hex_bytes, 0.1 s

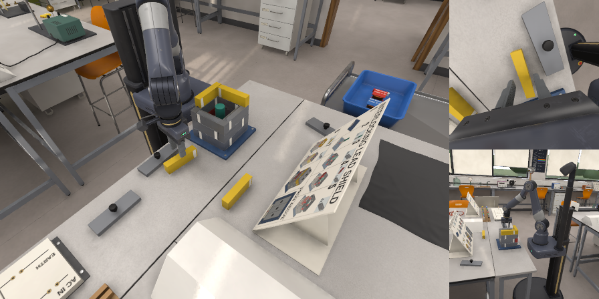R -171 571 557, -1 100 0, -69 -1 73, 40. Base. Camera 644, -2 72 70, 100 3 0

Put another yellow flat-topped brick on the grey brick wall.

8027FC881800800800A32800800800
